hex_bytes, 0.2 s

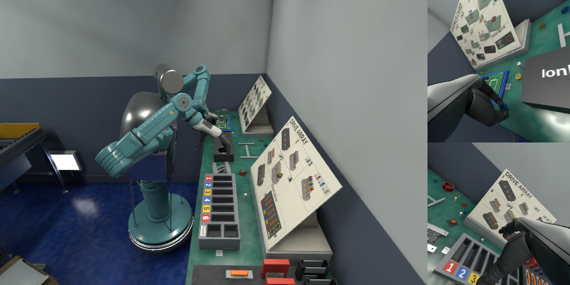R -17 460 704, 0 100 0, 98 0 -19, 96, tips 15 -12 123, 21 106 124, 4 106 125. L -34 641 1244, -8 99 7, -68 0 -73, 3, tips 15 -33 124, 16 -58 126, 6 -44 69. Base. Camera 701, -1 52 86, 100 3 0

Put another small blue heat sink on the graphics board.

8008008008008008000008008008008008008008008008007E4802710800800800FFF800800800800800800800800800800800800
